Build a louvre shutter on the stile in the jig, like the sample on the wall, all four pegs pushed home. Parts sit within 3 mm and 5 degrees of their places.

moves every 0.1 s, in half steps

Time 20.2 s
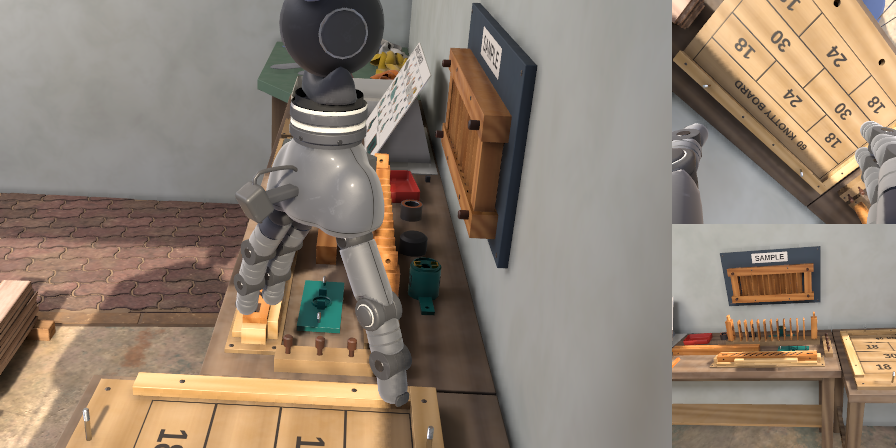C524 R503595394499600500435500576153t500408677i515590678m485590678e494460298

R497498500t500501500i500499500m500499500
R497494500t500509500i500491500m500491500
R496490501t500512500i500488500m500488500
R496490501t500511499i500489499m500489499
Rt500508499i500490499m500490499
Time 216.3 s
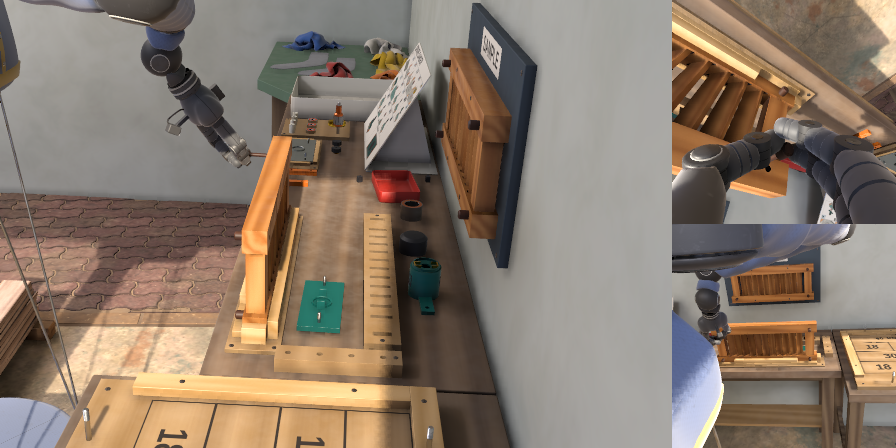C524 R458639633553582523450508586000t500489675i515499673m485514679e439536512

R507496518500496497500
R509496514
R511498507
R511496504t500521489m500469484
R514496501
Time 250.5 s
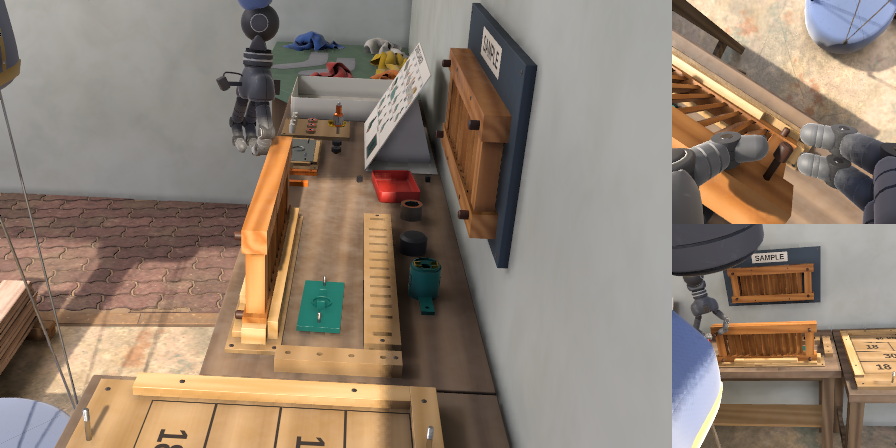C524 R463638636495598483455513588028t500474658i515524660m485524660e444489564

R484500500507510489500
R475504495516520479500e497502440
R470506492521530469500e497510424
R474506488526536463500e496518417
R483508488529538460500e497524422
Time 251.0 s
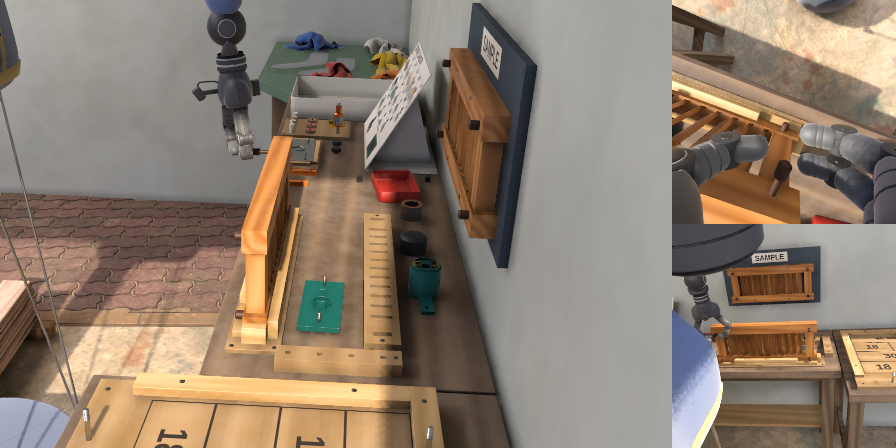C524 R459640634516599497477507597028t500474658i515524660m485524660e444491549

R488508489529534463500e498528442
R491506492523528468500
R495504494516522476500
R497504497510514484500
R506502498505506491500
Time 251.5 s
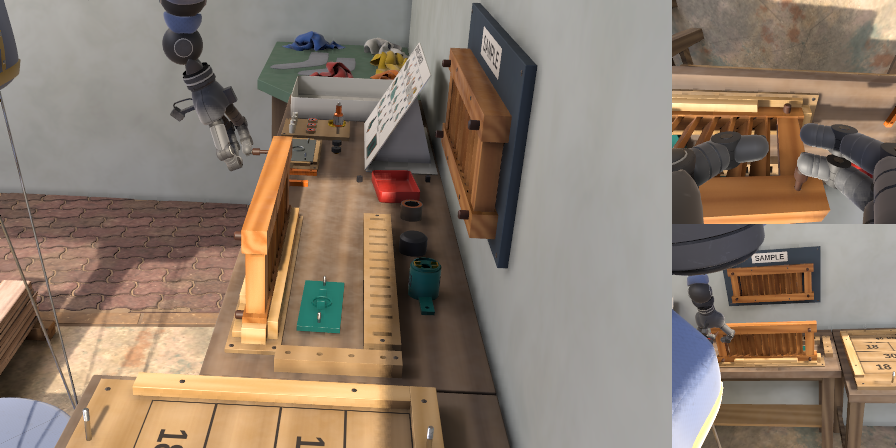C524 R458642632541591508501490600028t500474658i515524660m485524660e444496541

R516498500502502496500
R521496501
R524496501
R524498501m500500501
R527498501e498502488
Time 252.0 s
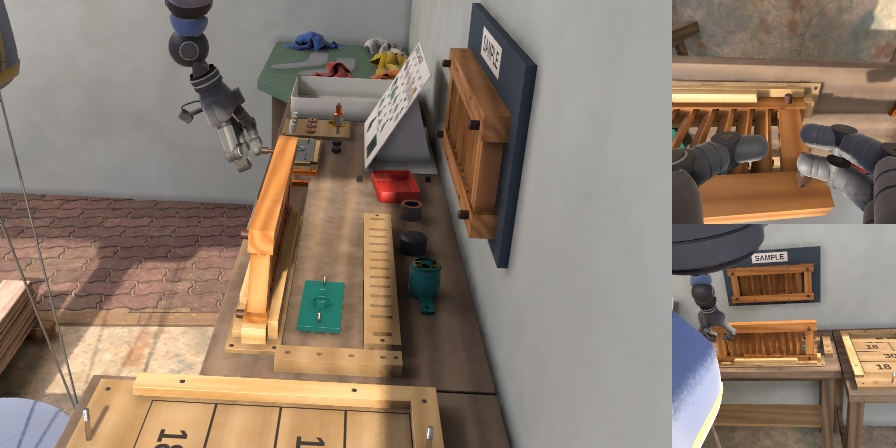C524 R463642631543590509502489599027t500474658i515524660m485524659e444497539

R527496501m500501501e498500491
R528496503e498502488
R524496501m500501501e498504488
R521496501
R521496501
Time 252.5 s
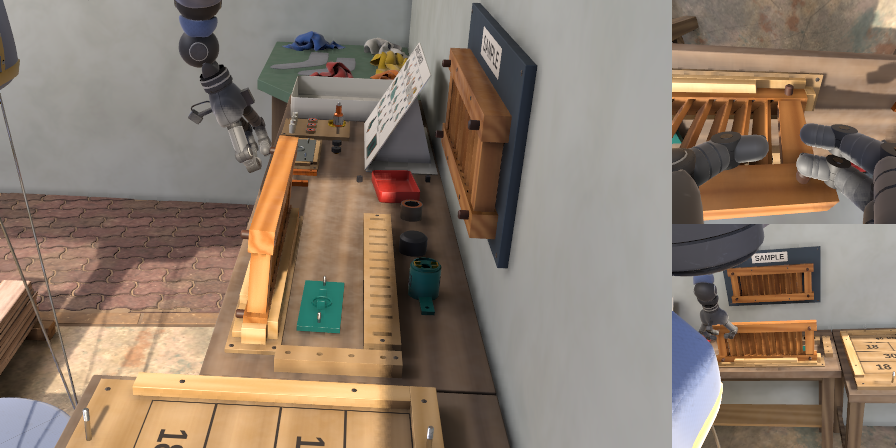C524 R467642631543590509500490599027t500474658i515524660m485523659e443497538

Rm500502503
hold
hold
R506496501t500492500i500509500m500513504
R491494502t500489501i500512501m500518505
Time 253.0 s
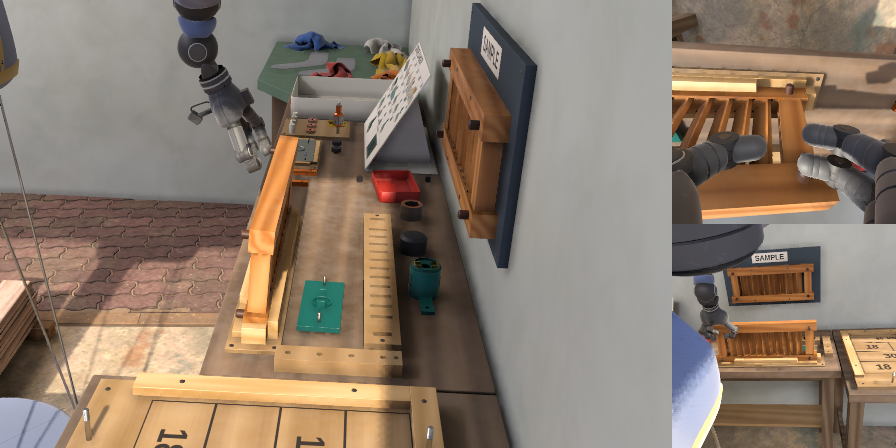C524 R467642631544590509500490599035t500470659i515528660m485526660e443497538

R473490505t500491502i500510501m500520505
R453482506m500516503e499486511
R440464506m500502500e495468512
R437446503m500495498e489454509
R444442502m500493498e487454503
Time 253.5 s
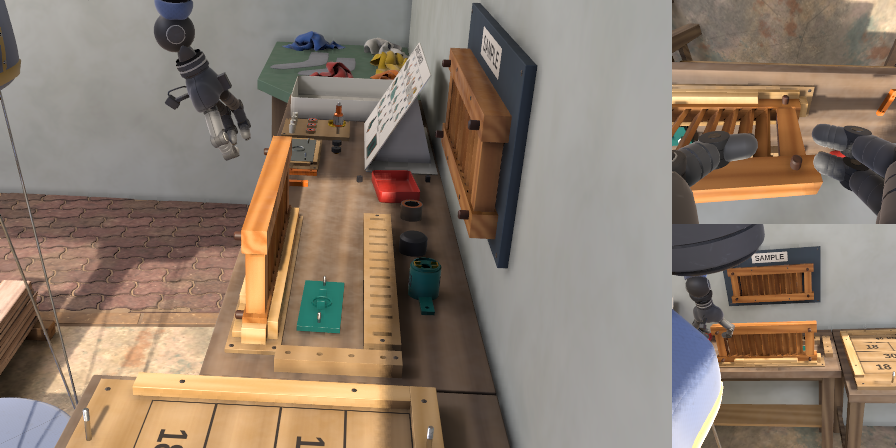C524 R455633631543590509502489599051t500464661i515535661m485539662e442490541

R456450503e488460502
R470466504
R481480503
R491490502m500499500
R495494504
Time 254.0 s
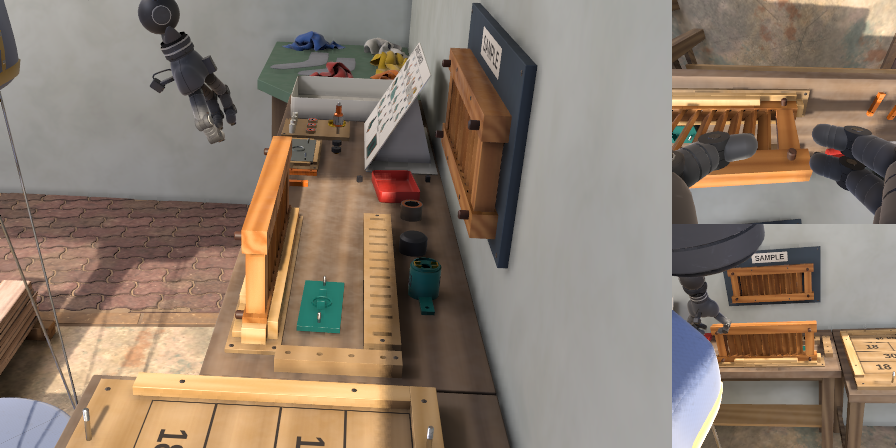C524 R449627631543590509502489599050t500463660i515535661m485536662e440483542

hold
hold
hold
hold
hold
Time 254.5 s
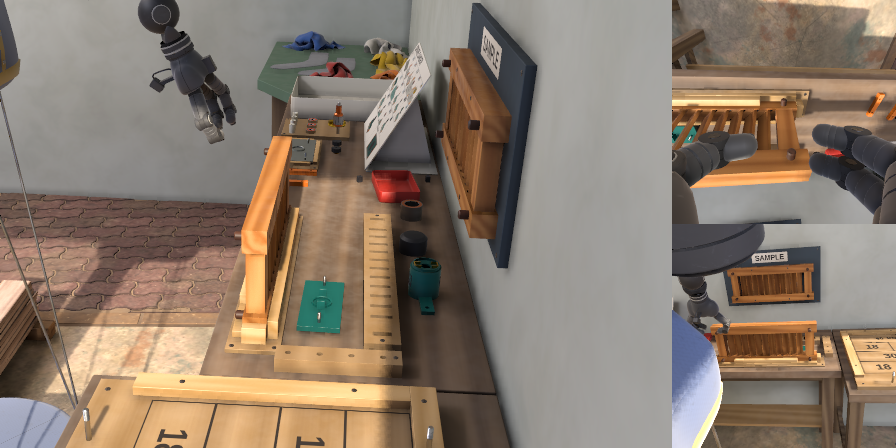C524 R449626632543590509502490599050t500463660i515535661m485536662e440483543

hold
hold
hold
hold
hold
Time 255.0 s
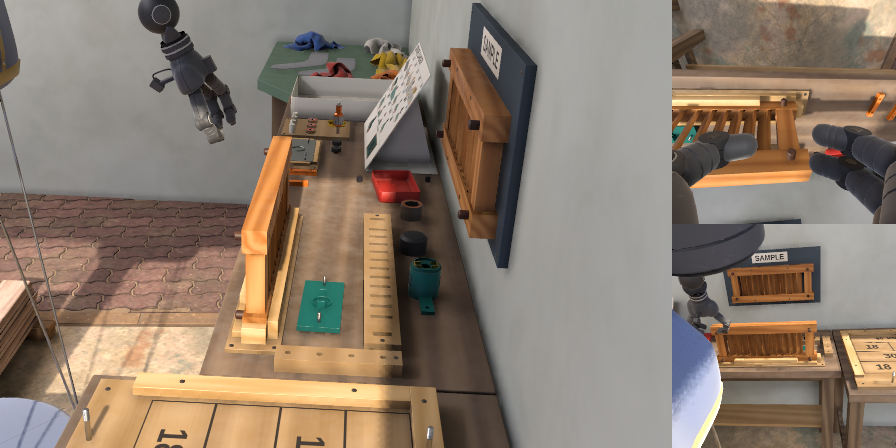C524 R449627632543590509502490599050t500463660i515535661m485536662e440483543

done
